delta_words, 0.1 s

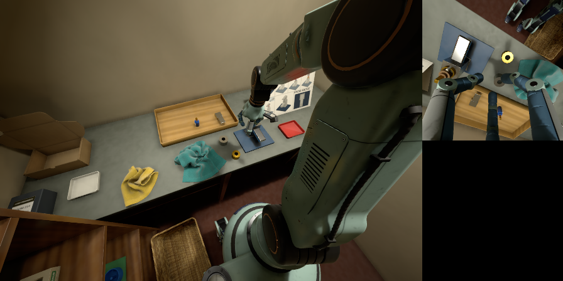R 175 518 426, 0 100 1, -95 0 -32, 36, tips 0 -27 146, 22 13 145, -22 13 146. Base. Head -18 56. Camera 1544, 0 83 56, 100 0 0

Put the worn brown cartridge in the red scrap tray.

R right 27 up 7 away 41 cw 10 open 5t500497501i503502501m498501502 B500500500
